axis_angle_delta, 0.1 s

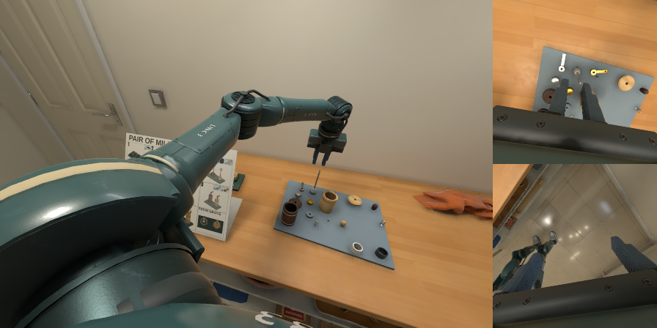R 390 -546 1254, 0 0 -100, 0 -100 0, 110. L 651 270 1052, 15 8 -99, 46 -89 0, 22. Base. Head 47 37. Camera 89 63 1441, 55 58 -60, 73 -68 0

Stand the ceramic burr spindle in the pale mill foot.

right position: 0.0 0.0 0.0
left position: 0.6 -1.0 -1.5; rotation: 0.07 -0.29 -0.95 2.2
base: 0.0 0.0 0.0
head: -0.1 0.0
